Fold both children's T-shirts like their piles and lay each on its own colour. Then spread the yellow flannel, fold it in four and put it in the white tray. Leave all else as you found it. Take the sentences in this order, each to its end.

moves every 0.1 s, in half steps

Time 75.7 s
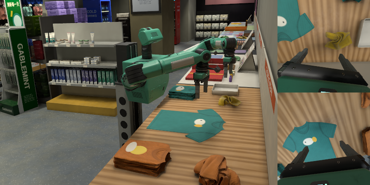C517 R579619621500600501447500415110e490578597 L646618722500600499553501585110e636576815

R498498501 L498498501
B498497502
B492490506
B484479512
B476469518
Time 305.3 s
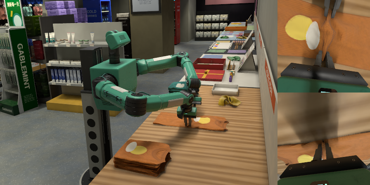C517 R565676649513593534406500534013e489610570 L576675681488593466406500533013e576600789

R498508501
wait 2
R498508501498500501493 L498506501500500500493
R498506501498500501493 L498506501500500500493
hold
R497508503
hold
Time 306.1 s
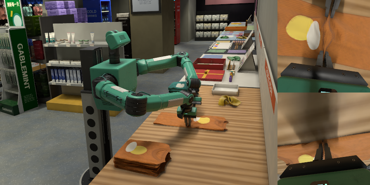C517 R565676649513593534406501534007e489609570 L576675680488593466406500533007e576600789

R496506502
hold
hold
hold
R499508503
hold
R496506502
hold
hold
R498508501
hold
hold
hold
hold
hold
R498506501
hold
hold
R499508503
hold
R496506502
hold
hold
R498508501
hold
hold
hold
hold
R498506501
hold
hold
R498508501
hold
hold
hold
hold
hold
R498506501
hold
hold
R498508501
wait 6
R496500502 L497500503
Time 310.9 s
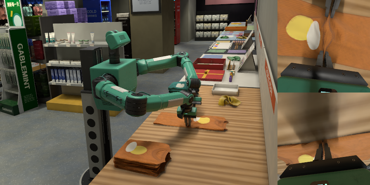C517 R565676649513593534406500534007e489610570 L576675681488593466406500533007e576600789

R496494502 L497492503
R496484502 L497482503
R496472502 L497472503
R496462502501498502500 L499462503
R496456502 L498456501
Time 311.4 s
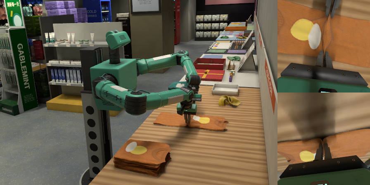C517 R565670649511593534406499533006e489607569 L576668681488593466406500533006e575597790

R498450501 L498450501
R498444501 L498444501
R498440501 L498442501
R499440503 L498440501
R498440501e500472504 L501440502e494470501
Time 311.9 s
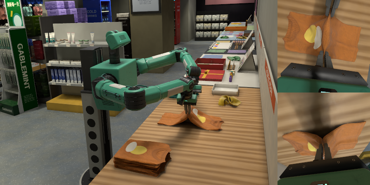C517 R565655649511593534406499533006e488601569 L576653681488593466406500533006e574591792

R498442501e500468504 L500440500
R498438501e499476503 L498440501
R498438501e502478506 L498440501
R498442501 L498440501
R498440501 L498440501
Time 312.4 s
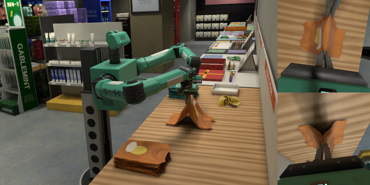C517 R565639649511593534406499533006e487594570 L576637681488593466406500533006e572583792

R499440503 L498442501
R499440503 L498440501
R498442501 L498440501
R498440501 L498440501
R498440501 L498442501
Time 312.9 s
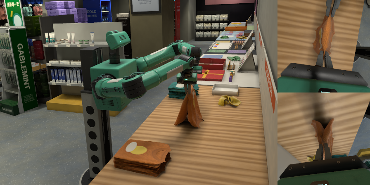C517 R565623649511593534406499533006e488588572 L576621681488593466406500533006e570577792

R498438501e502470510 L498440501e491474493
R498440501 L498440501
R498440501 L499440503
R498442501 L498442501
R498442501 L498444501
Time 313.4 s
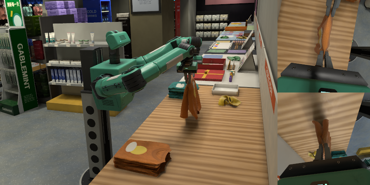C517 R565607649511593534406499533006e488580575 L576606681488593466406500533006e568571790

R498448501 L498448501
R497454503 L498452501
R497462503 L498460501
R498468501 L498468501
R498476501 L498476501e495486493
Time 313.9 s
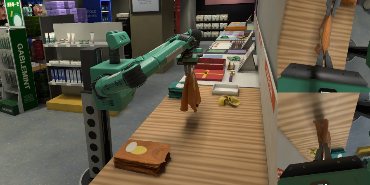C517 R565596649511593534406499533006e489576577 L576595681488593466406500533006e566567789

R498482501 L498484501
L498490501
hold
hold
hold
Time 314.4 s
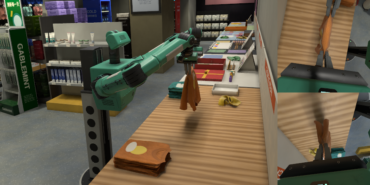C517 R565595649511593534406499533006e489575577 L576594681488593466406500533006e565565788

hold
hold
hold
hold
hold
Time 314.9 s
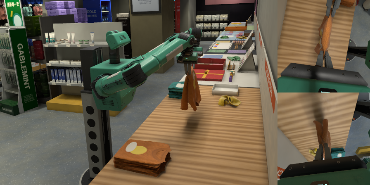C517 R565595649511593534406499533006e489575577 L576594681488593466406500533006e565565788

hold
hold
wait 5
B499498500
B498492500
L496498502 B496484500
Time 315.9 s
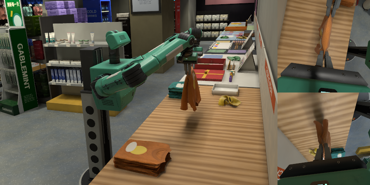C517 R565595648511593534406499533006e488575576 L576594681488593466406500533006e564565787

B494476500
B493469500
B491462500
R497498499 B489456500
B487450500
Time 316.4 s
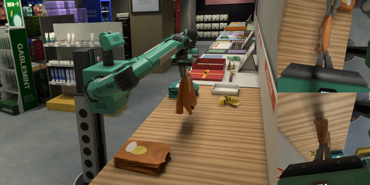C517 R554595632511593534406499533006e478575561 L566594665488593466406500533006e554565772

B486445499
B485440499
B485436499
B484433500
B483432500
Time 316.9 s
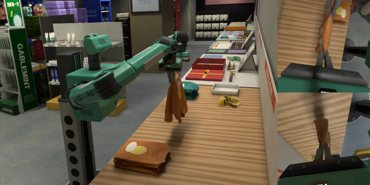C517 R536595603511593534406499533006e459575532 L547594636488593466406500534006e536565743

B483431500
B483431499
B483431499
B483433500
B484436500
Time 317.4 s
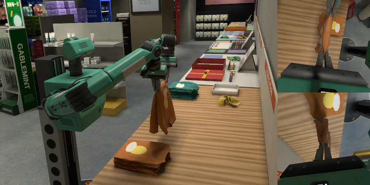C517 R514595571511593534406499533006e438575500 L526594604488593466406500534006e515565711

B485440499
B487445499
B488450500
B489456500
B490462500
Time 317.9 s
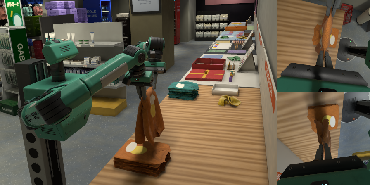C517 R497595546511593534406499533006e421575475 L509594578488593466406500534006e498565686

L498498505 B492469500
B494476500
B496484500
B498492500
hold
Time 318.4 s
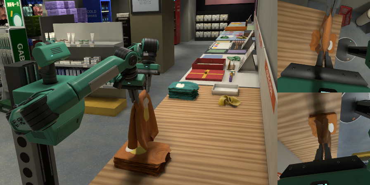C517 R491595536511593534406499533006e414575465 L502594568488593466406500534006e492565676

hold
hold
hold
hold
hold
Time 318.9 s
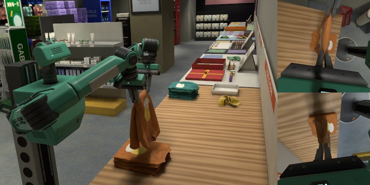C517 R491595536511593534406499533006e414575465 L502594569488593466406500534006e492565676

hold
hold
hold
hold
hold
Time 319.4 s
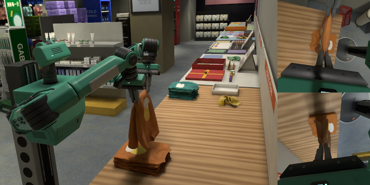C517 R491595536511593534406499533006e414575465 L502594569488593466406500534006e492565676

hold
hold
hold
hold
hold
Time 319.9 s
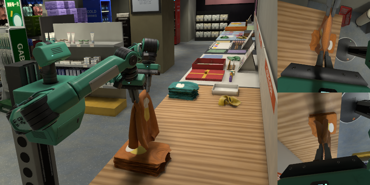C517 R491595536511593534406499533006e414575465 L502594569488593466406500534006e492565676

hold
hold
hold
hold
hold
R506498499 L506498499
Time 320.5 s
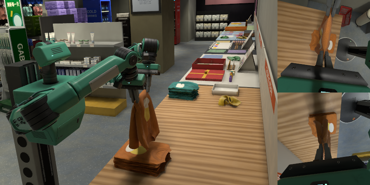C517 R491595536511593534406499533006e414575465 L502594569488593466406500534006e492565676

R514498496 L516498496
R525500492 L525500492
R532500489 L532500489
R539498485500502500500 L540500487
R543498484499502498500 L544498486
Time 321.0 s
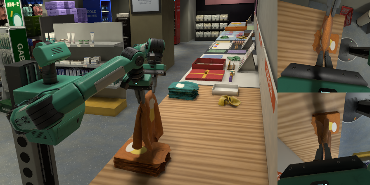C517 R499595533511593534406499534006e418575468 L510594566488593466406500534006e493566672

R542498486 L544498486
R540498487 L542500486499502498500
R538500488499502498500 L539500485
R538500486 L538500486
R536502487 L536502487500500500500
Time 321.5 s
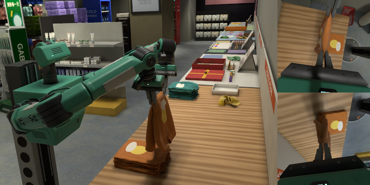C517 R510596529513593534406500535006e424576473 L522594562488593466406500535006e495568663

R535504490 L535506490
R533514490 L535516490
R530522489 L531524491e506512473
R528530490 L528528490
R523528492 L523528492
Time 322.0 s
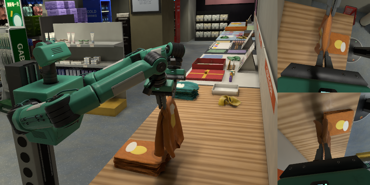C517 R520601526513593534406500535006e430579476 L532599558487593466406500535006e496571657

R516522496 L516524496
R508514499 L508516499
R499508503 L498508501499500498500
R493506503499500498500e497500497 L493506503
R486506504498500496500 L487506505498500496500
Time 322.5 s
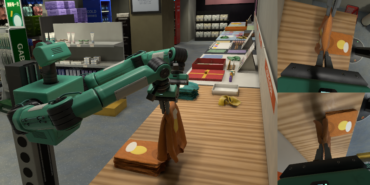C517 R522605525513593534406500535006e430580476 L534604558488593466406500535006e497574657

R481508506498500496500 L482508508498500496500
R478510509500500496500 L477510508498500496500
R473512509499500494500 L473510509498500494500
R468510511497500493500 L468510511497500493500
R462506514497500493500 L462506514497500493500
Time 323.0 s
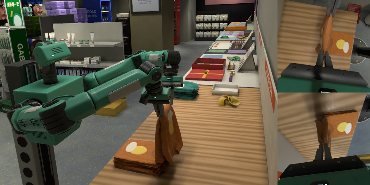C517 R517608527517593532406505535006e425581471 L529607559492593464406505535006e497574664

R459504515496500491500 L459504515496500491500
R454504515496500491500 L455504517496500491500
R452504516498500490500 L453504518496500491500e491490534
R453506518498500490500 L453504518497500488500
R452506516496500491500e470498480 L452506516497502488500
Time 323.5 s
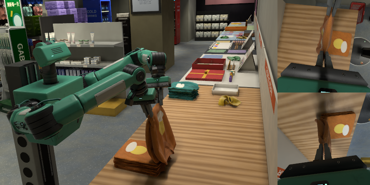C517 R505610531526592529407515535006e416582464 L518609563500592461407515534006e495571675

R454508515495500489500e470498480 L452508516496502491500
R455514517495500489500e472502481 L455514517496500491500
R457518516496500491500e475508482 L457518516496500491500
R457520516498500490500e476508484 L457520516496500491500
R457522516498498490500e476510484 L459522515496500491500
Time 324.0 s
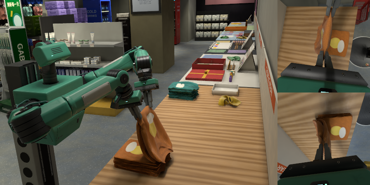C517 R493615536536590526410526534006e407583458 L504614568510590458410526534006e493570684

R458524514496500491500e477506486 L459524515496500491500
R462526512496500491500 L461526515496500491500
R462528514496500491500 L462526514496500491500
R462530514496500491500 L464528513496500491500
R464532513496500491500 L464532513498500490500
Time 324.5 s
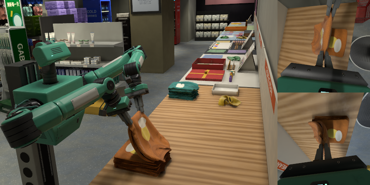C517 R482622539544587522413535533006e401585455 L494621571518587454412535533006e491570689

R468532511496498491500 L466532512498500490500
R470534511497498493500 L468534511496500491500
R470536511497500493500 L470536511497500493500
R472538510497500493500 L472538512497500493500
R473540509499500492500 L473540509497500493500e503504497
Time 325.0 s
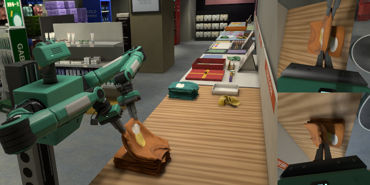C517 R475631542550585520415542532006e398589452 L487630574524585452415542532006e491572690

R476542510499500492500 L475542508498500494500e506508493
R478540509498500494500 L477540508498500494500
R480542509498500494500e501514497 L480542509498500494500
R483542507 L482542508499500494500
R484540504498500496500 L485540506
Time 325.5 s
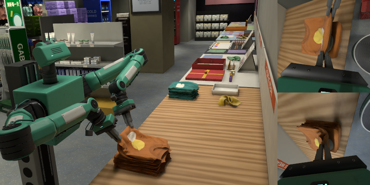C517 R469644544555582519418548531006e398594451 L481643576530582451418548531006e494575688

R486536504 L489536505499500498500
R491532504 L489534505
R493528503 L491530504e509516492
R493524503499500498500 L493524503499500498500e508512492
R494520502 L494518502
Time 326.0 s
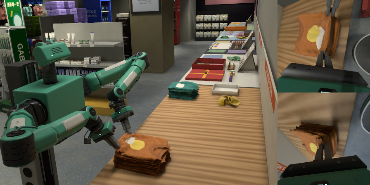C517 R467653545556581518419549531006e399599450 L479652577530581450419549530006e496580686

R494516502 L496514502
R496510502 L496512502
R498504501
hold
hold
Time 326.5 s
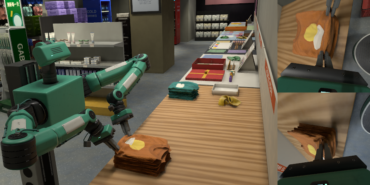C517 R466656545556581518419550531006e399601450 L478655577531581450419550530006e497582685

R498498501500500500524 L498498501500500500524
hold
hold
hold
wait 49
R494496502501500502500 L495496504501500502500
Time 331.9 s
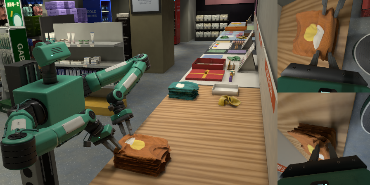C517 R466656545556581518419549531030e399601450 L478655577530581450418549531030e497582685

R488490503501500506500 L490490507502500506500
R482482503502498510500 L485482511502498510500
R478478500504496514500 L483478516504498514500
R481470495505498517500 L487470516507498517500
R485458491506498519500 L494460516508498518500
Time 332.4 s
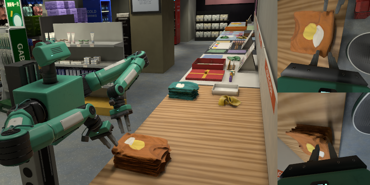C517 R462650544545586522413538531030e396597450 L475649580521586454413538531030e495579689

R489448485507498521500e475470498 L502450519507498521500e477474534
R493442483507500521500e476472495 L506442519507500521500
R497446482506500519500e484480498 L510444518506500519500
R500456480505500517500e488486498 L513454516505500517500
R508462479506500515500 L521462513504500516500
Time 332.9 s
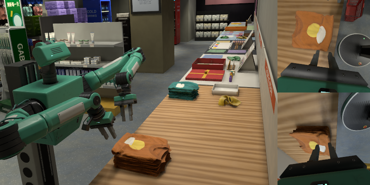C517 R461637539529592528407520532030e390591449 L478636585506591459408520532030e490574698

R517466478505500513500 L526466511505500513500
R528468473504500514500 L537470506505500513500
R538472471504500514500 L547474504505500513500
R548476469503500512500 L556476500503500512500
R552480469505500511500 L561480496503500512500
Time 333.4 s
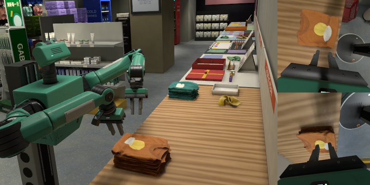C517 R471629531518593532406507533030e393590450 L491628586494593463406508533030e490577699

R550486470504502509500 L559486495504500509500
R547490473501502508500 L551490493503500507500e510504478
R537494480501500506500 L539494494502500506500e507500482
R525496487502500504500 L527496497502500504500
R513498495 L513498499
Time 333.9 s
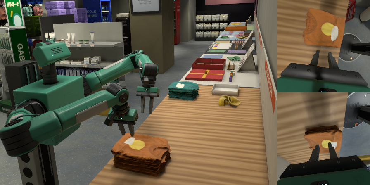C517 R482628525512593534406500533030e400590453 L502626584488593465406500533030e492578695

R502498499500500500500 L503498501
hold
hold
R503506497500500500510e503498501 L504508500500500500510
R509516492 L510518498
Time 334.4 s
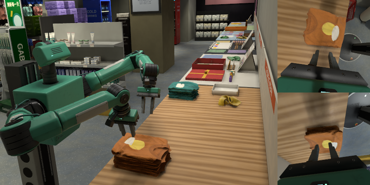C517 R482629524512593534406500533040e400590453 L503628584488593466406501533040e493578694

R516528487 L518530497
R521540482 L524540494500498500500
R524544481 L525546494
R523548484 L525548494
R521548489 L524550494500500500500
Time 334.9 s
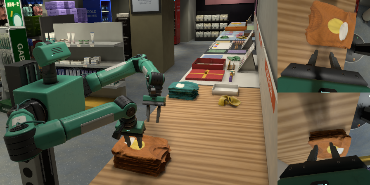C517 R488639520512593534406500533040e402595453 L509638582488593466405500533040e496584692

R521548489 L521550493
R520548491 L519550494
R519550494e516516506 L519552494500500500500e512524482
R516550497 L517550493e510522483
R516546497 L514546492e509518481
